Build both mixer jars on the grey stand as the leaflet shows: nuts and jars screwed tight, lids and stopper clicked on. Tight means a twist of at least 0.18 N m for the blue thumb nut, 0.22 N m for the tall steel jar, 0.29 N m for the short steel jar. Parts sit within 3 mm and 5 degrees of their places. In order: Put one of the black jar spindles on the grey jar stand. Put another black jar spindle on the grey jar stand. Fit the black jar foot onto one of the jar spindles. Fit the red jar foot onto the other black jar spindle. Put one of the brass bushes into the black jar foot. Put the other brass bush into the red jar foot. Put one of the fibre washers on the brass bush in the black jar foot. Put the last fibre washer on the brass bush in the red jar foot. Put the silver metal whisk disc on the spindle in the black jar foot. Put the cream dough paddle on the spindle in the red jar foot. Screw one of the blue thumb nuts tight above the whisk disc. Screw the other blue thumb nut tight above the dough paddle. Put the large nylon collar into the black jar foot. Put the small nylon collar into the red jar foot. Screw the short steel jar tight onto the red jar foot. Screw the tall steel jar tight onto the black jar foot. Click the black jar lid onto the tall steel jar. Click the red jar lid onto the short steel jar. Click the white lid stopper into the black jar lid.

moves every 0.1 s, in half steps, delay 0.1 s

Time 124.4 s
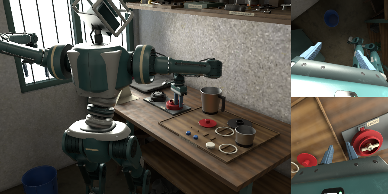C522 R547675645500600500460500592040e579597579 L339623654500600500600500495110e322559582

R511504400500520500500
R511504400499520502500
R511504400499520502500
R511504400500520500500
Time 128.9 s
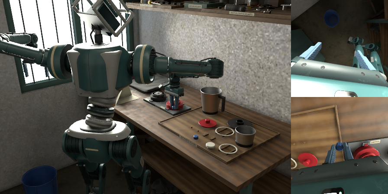C522 R537673646501600499431501572024e578599590 L339623654500600500600500495110e322559582

R471494603500464500500
R469494602501464498500
R472496602503464500500
R472498602502464501500
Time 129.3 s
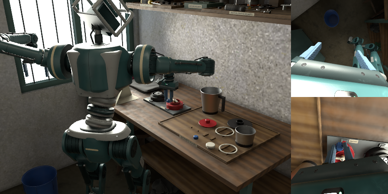C522 R531672669501600499414501551024e570602611 L339623654500600500600500495110e322559582

R472498602500464500500
R471498603501464498500
R471500603503464500500
R472500599503464500500
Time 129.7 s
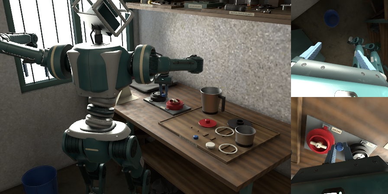C522 R524671691501600499403501526024e557604629 L339623654500600500600500495110e322559582

R474500593503466500500
R479500579503472500500
R485500558503480500500
R494500532
